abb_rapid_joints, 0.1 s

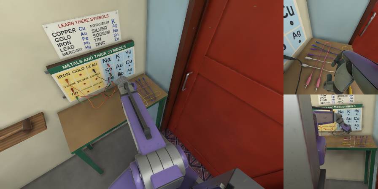R joints 24 82 59 -29 -60 107, 610 -317 107, 47 2 -88, -33 -92 -20, 10, tips 17 27 104, 18 68 105, 7 36 87, -9 32 78, -18 32 71. Torso joints 656. Base. Camera 13 116 855, 48 -46 -74, -69 -72 0
MoveAbsJ [23.5,81.7,58.6,-29.3,-60.2,107.1], vmax, fine, tool0;
g_MoveTo 9.7;
Set_thumb [17.3,27.4,104.4];
Set_index [17.8,68.3,105.4];
Set_middle [6.5,36.0,86.6];
Set_ring [-8.6,31.6,78.3];
Set_little [-18.3,32.4,70.6];
Set_torso [656.5];
Set_base [0.0,0.0,0.0];

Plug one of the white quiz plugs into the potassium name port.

MoveAbsJ [21.8,76.5,92.2,-40.2,-55.2,111.4], vmax, fine, tool0;
g_MoveTo 9.3;
Set_thumb [17.5,27.9,104.5];
Set_index [17.7,67.6,105.4];
Set_middle [6.4,35.7,86.4];
Set_ring [-8.8,31.6,77.5];
Set_little [-17.5,32.7,71.0];
